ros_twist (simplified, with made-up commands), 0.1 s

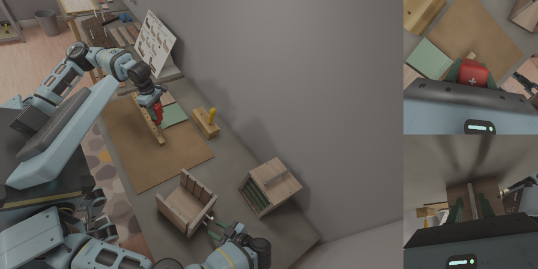R 540 -436 72, -25 73 -64, -94 -33 0, 37. L 548 92 222, 18 -30 -94, -86 -51 0, 42. Base. Camera 311 -527 944, 39 47 -79, 85 -52 11

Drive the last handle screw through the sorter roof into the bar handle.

right_twist: {linear: {x: 0.000, y: 0.000, z: 0.000}, angular: {x: 0.00, y: 0.00, z: 0.00}}
right_gripper: {position: 0.037}
left_twist: {linear: {x: 0.006, y: -0.004, z: -0.018}, angular: {x: 0.00, y: 0.00, z: -0.09}}
left_gripper: {position: 0.032}
cmd_vel: {linear: {x: 0.000, y: 0.000}, angular: {z: 0.00}}
